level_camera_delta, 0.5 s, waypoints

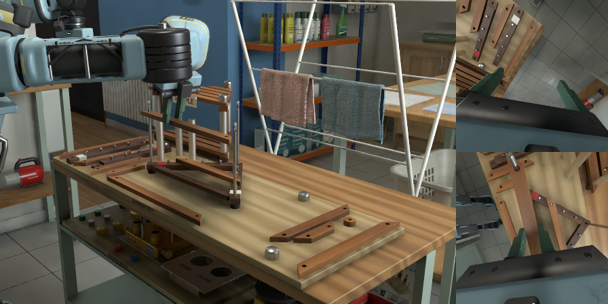R -143 315 1342, -18 96 23, 80 0 60, 25. L -470 236 1686, 0 100 1, -89 0 47, 110. Base. Camera 510, 0 29 96, 100 0 0

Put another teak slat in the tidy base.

R498467501497500499475 L500501500500500500500
